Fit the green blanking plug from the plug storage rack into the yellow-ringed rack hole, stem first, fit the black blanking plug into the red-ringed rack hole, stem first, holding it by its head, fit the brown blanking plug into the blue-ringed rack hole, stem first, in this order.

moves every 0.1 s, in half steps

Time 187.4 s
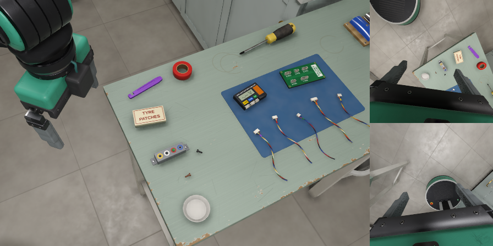C561 R476646204499600501469500405110e429628133 L461622319499600500531501595110e386587372

R496498498 L496498498
L498500499500496500500
L502506501501488498489e496482494
L509514504501476498500
L517524506500462500490
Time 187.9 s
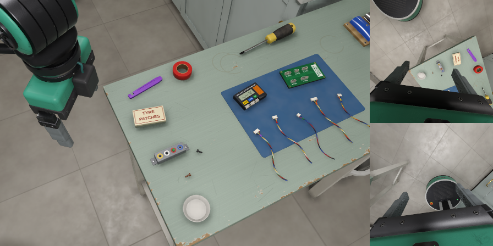C561 R476646204499600501469500405110e429628133 L462624320500600500519500598090e385584371

L527536508500444500500
L535548514500428500489e517480488
L543554518500416500500
L545560517499408497490
L547564518499402497500
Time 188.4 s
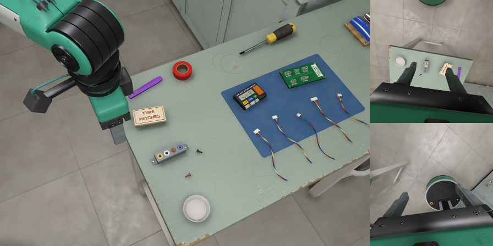C561 R476646204499600501469500405110e429628133 L474639324499600500447500585068e390579368

L549564518501400498489
L551564519501400498500
L549564518499402497489e549498485
L549566518499402497500e552500482
L549564518501400498490e555502482
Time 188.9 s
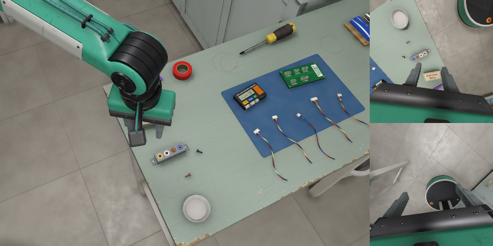C561 R476646204499600501469500405110e429628133 L487658329500600500400500508037e402578364

L547560518500404500500e556504480
L543556516499412497500
L536548512499426497500
L528538511499440497500
L521524507501456498500
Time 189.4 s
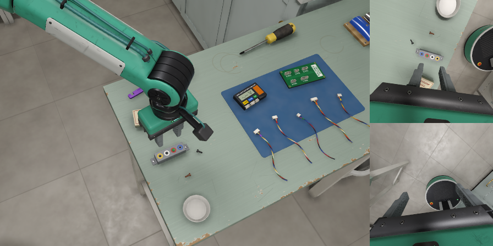C561 R476646204499600501469500405110e429628133 L498672334500600500419500441036e415579359

L511514505501472498500
L504506502501486498500
L500500500
hold
hold
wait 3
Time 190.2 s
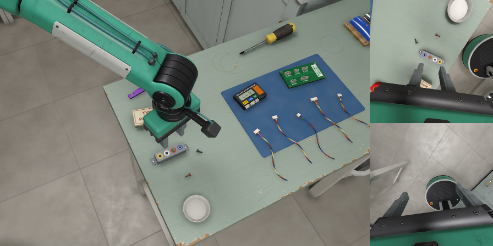C561 R476646204499600501469500405110e429628133 L499673334500600500425501434036e417579358

L495496497
L493494497
hold
hold
hold
L499504502500500500497
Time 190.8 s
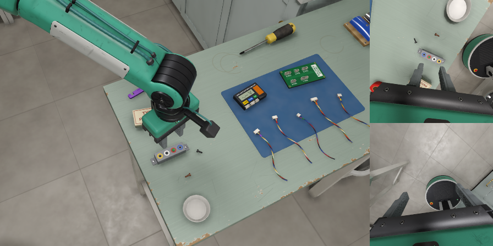C561 R476646204499600501469500405110e429628133 L499673334500600500425500434036e416579358

L499514502
L502528501500500500497
L502538501
L502544501500500500497
L504544502
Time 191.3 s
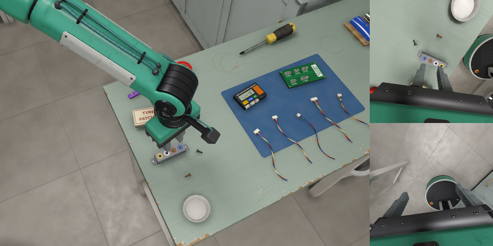C561 R476646204499600501469500405110e429628133 L500680335500600500425500434027e420583358

L501542503498500499497
L499534502
L500522500501500498497
L498510499
L496502498500500500497
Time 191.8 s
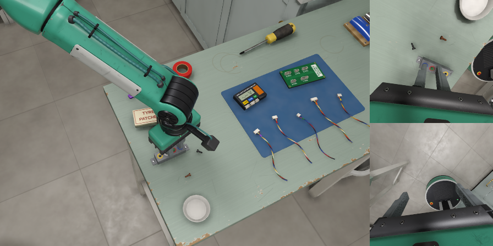C561 R476646204499600501469500405110e429628133 L501690335500600500425500434021e423587358

L496500498
hold
hold
L498498499500500500497
hold
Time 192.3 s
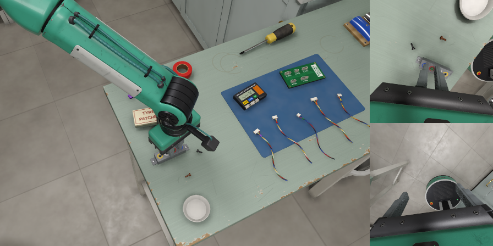C561 R476646204499600501469500405110e429628133 L501690335500600500425500434015e423587358

L496498498500500500497
R498498499
L496498498500500500497
hold
L498498499501500498497
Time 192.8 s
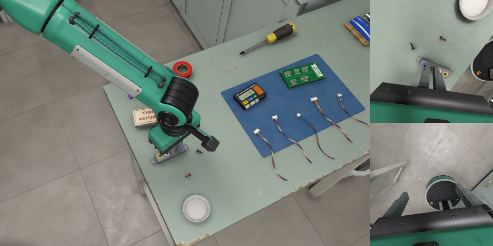C561 R476646204499600501469500405110e429628133 L501690335500600500425500434009e423587358

hold
hold
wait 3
L497494501
L497488501
L498482499
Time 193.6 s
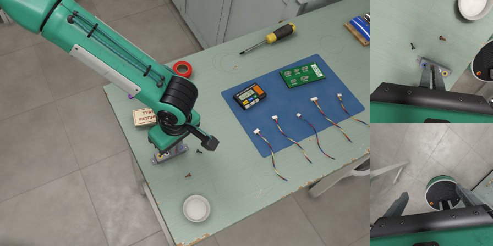C561 R476646204499600501469500405110e429628133 L501689335500600500425500434007e423587358

L498478499e503488493
L496480500
L495482497500500500500
L485490493
L478496490
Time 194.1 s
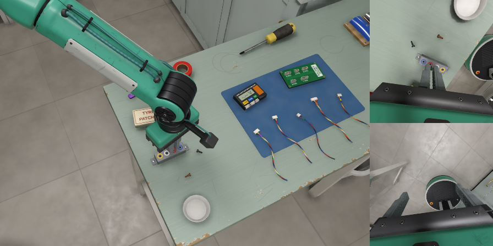C561 R476646204499600501469500405110e429628133 L500686335500600500425500434007e421584358

L471498486
L468498483
L470498484
L478498490
L487498494
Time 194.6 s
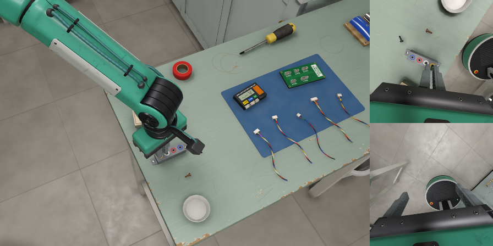C561 R476646204499600501469500405110e429628133 L493686331500600500425500434007e418582359

hold
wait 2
L498498499
L496502498
L496504498
L496506498
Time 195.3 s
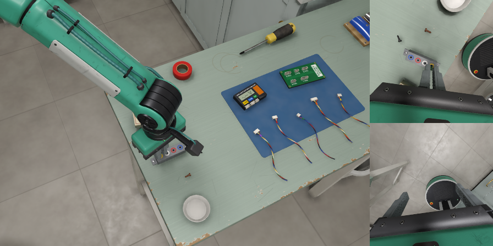C561 R476646204499600501469500405110e429628133 L493687331500600500425500434007e418583359

L498508499
L498510499
L498508499
L498506499
hold
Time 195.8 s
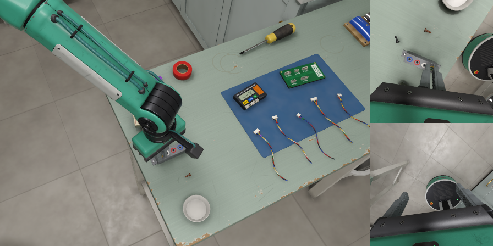C561 R476646204499600501469500405110e429628133 L493690331500600500425500434007e419584359

L498500499
hold
hold
L498496499500500500506
hold
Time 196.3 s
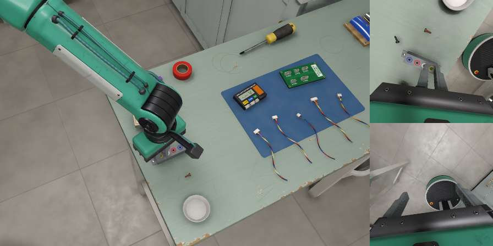C561 R476646204499600501469500405110e429628133 L493690331500600500425500434013e419584359

hold
hold
hold
L496490498
L496484498501500498515
L497480501501504498500
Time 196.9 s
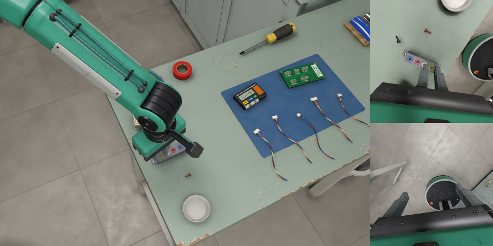C561 R476646204499600501469500405110e429628133 L493689331500600500425500434014e418584359

L499478502500510500500
L504484502500524500500
L508492502500540500500
L514498504500558500500
L517498506500574500500e514524502
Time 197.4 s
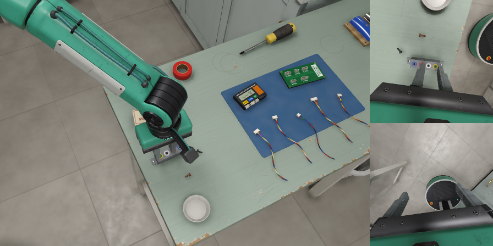C561 R476646204499600501469500405110e429628133 L496686332500600500406500466028e418586361

L521496507500588500500
L523496507501600498500
L525498507501604498500
L525496507500604500500
L525496507500604500500
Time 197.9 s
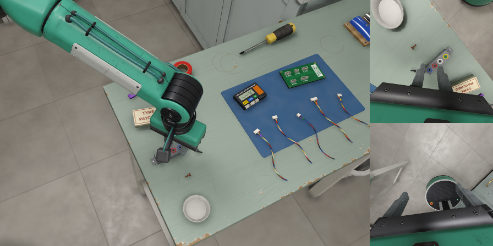C561 R476646204499600501469500405110e429628133 L502686334500600500412500547028e421593361

L525496507501606498500
L525496507501606498500
L525496507501604498500
L523498507501598498500
L522500506500590500500
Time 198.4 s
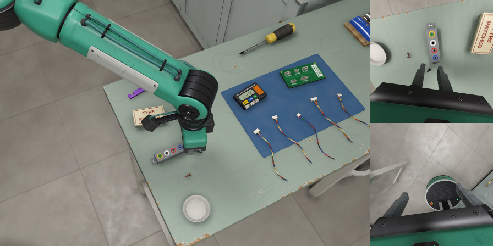C561 R476646204499600501469500405110e429628133 L510686336500600500488500599028e426596359

L518500504500576500500
L514500504501560498500
L507500503501540498500
L502498501501522498500
L498498499500510500500
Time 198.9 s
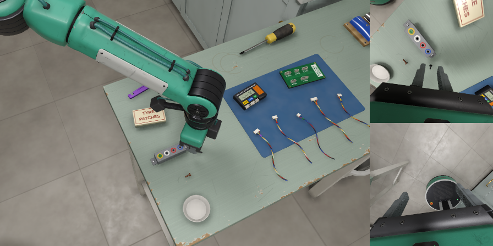C561 R476646204499600501469500405110e429628133 L514687337500600500537500593028e429597358

hold
hold
L498496499
L498496499501500498497
L498500499501500498496
L496506498500502500500
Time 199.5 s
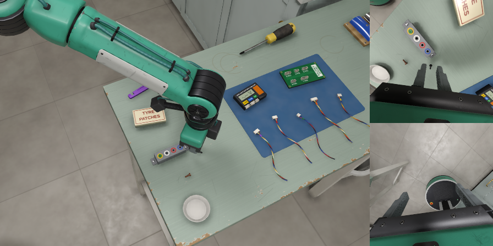C561 R476646204499600501469500405110e429628133 L514687337501600500538500593024e429597358

L496512498500502500497
L498516499500502500500
L498518499500502500497
L496518498
L496514498500500500497
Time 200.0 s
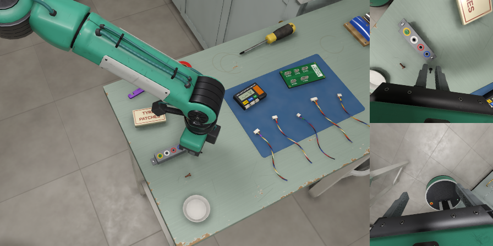C561 R476646204499600501469500405110e429628133 L514693337500600500540500592015e430598357

L496510498
L498504499
L498502499
hold
hold
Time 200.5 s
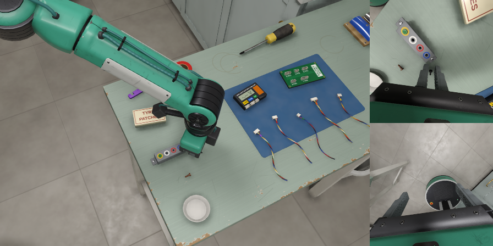C561 R476646204499600501469500405110e429628133 L514695337500600500540500592015e431599356

L496496500501500498497
hold
hold
L496498498500500500497
hold
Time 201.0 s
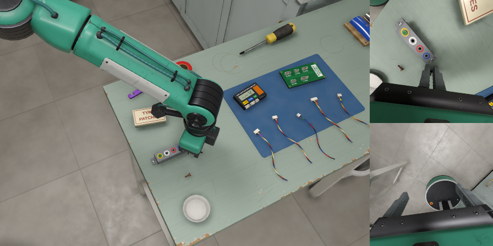C561 R476646204499600501469500405110e429628133 L514695337500600500540500592008e431599357

hold
L498496499
hold
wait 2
L496486498
L496474498
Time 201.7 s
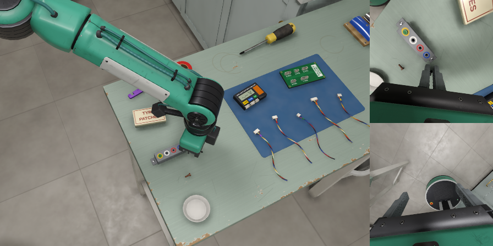C561 R476646204499600501469500405110e429628133 L514693337500600500540500592008e431599357

L496462498
L496456498501504503500
L495460497505512509500
L494468495508522515500
L491480491515536525500
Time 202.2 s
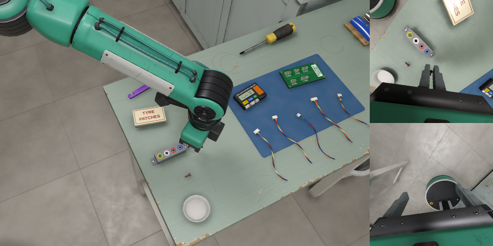C561 R476646204499600501469500405110e429628133 L513684337492600505551500586008e431595355

L488490488522550532500
L485496484532560535500
L484498486539564534500
L483496485544566529500
L483496485546566524500
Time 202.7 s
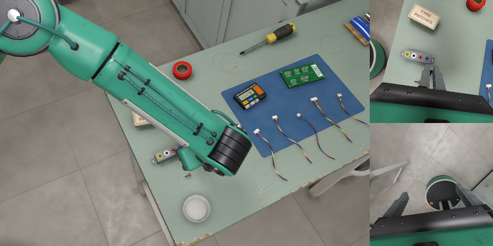C561 R476646204499600501469500405110e429628133 L510684333478586547590499544008e446587337

L484496486551566519500
L486496487551564513500
L488496488546558506500e522492457
L489496490539548503500e515504476
L489498495527534499500e511512492
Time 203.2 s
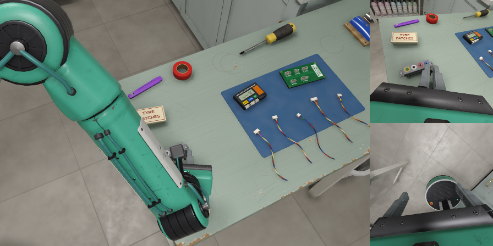C561 R476646204499600501469500405110e429628133 L507684330507557582600500491008e453582324

L494498495516520499500e505516503
L495498496507508499500e504516506
L498496499503502499500
L498496499
hold
L496498500
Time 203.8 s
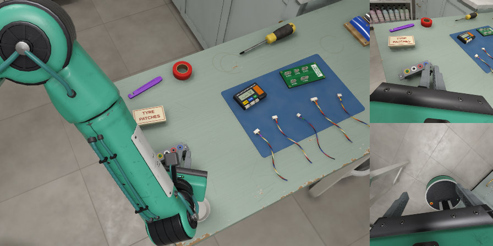C561 R476646204499600501469500405110e429628133 L507684330512553584599500485008e453584325

L490498507
L484498515
L478500523
L474504528
L475506526
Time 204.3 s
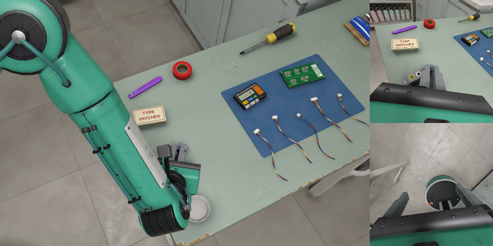C561 R476646204499600501469500405110e429628133 L503684334512553584599500485008e450584329

L481504518
L488500507
L495498502
hold
hold
L497498501
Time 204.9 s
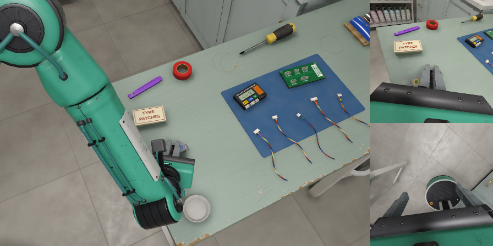C561 R476646204499600501469500405110e429628133 L500686337512553584599500485008e449584331

L497500501
L497502501
L497504501
L498504499
L499504497
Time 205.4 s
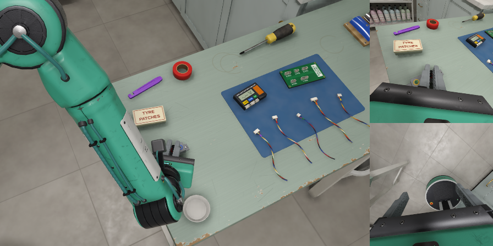C561 R476646204499600501469500405110e429628133 L500687338512553584599500485008e449585331

L498500495
L496500494
L496500494
L498500495
L497500496
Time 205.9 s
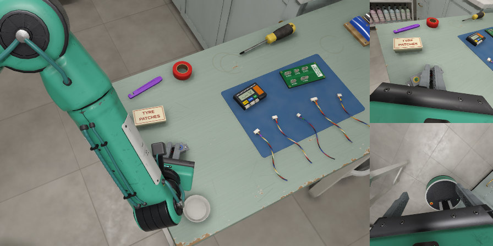C561 R476646204499600501469500405110e429628133 L500688337512553584599500485008e450585330

L497502496
hold
hold
hold
L498496499500500500505
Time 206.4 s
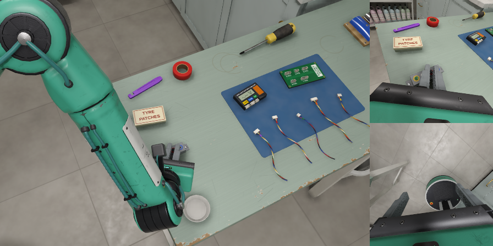C561 R476646204499600501469500405110e429628133 L500689336512553584599500485008e451586330

hold
hold
hold
L496494500
L496488500
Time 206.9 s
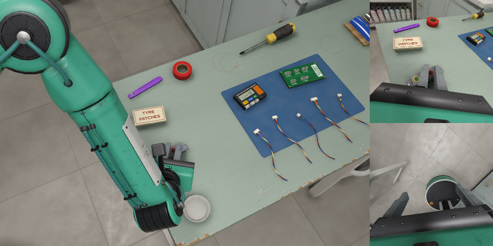C561 R476646204499600501469500405110e429628133 L500688336512553584599500485013e450586330

L498482499498502499515
L500480496496506500500
L503482493488514501500
L508488488478524505500
L513492482464538510500
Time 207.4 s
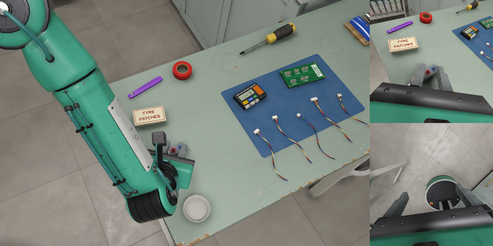C561 R476646204499600501469500405110e429628133 L502685334522564574596501472028e444582337

L515496476455550516500
L517498473451556524500
L520498472453558531500
L521500468454560536500
L521504468459560540500
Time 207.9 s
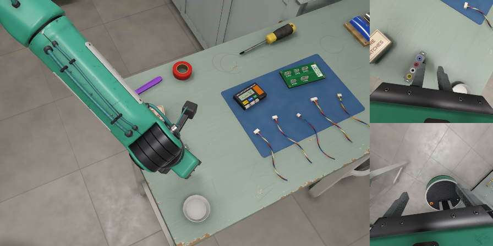C561 R476646204499600501469500405110e429628133 L507685328527592530573501431028e425586356

L519506469465556541500
L515508472472552540500
L510506478480542533500
R496498498 L507504485488526521500
L502502492493514510500
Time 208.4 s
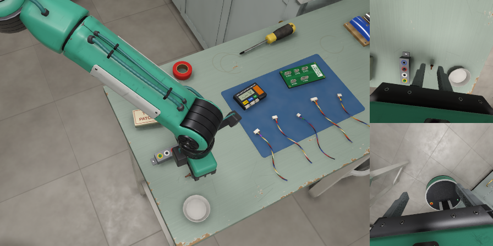C561 R476646204499600501469500405110e429628133 L512687321501600501538500408028e432591353

hold
hold
L496496498500500500500
hold
L498498499
L497500501500500500497
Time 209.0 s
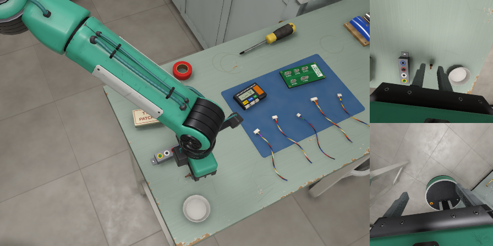C561 R476646204499600501469500405110e429628133 L512688321500600500537500407028e433592353

L498502499
L498508499500502500497
L501512498
L501516498500502500497
L498518499
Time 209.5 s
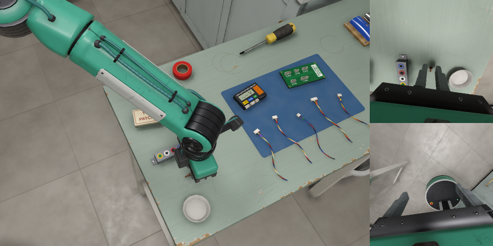C561 R476646204499600501469500405110e429628133 L513691321500600500536500407019e434593352

L496516498501500498497
L496512498
L498506499
L498502499
L498500499
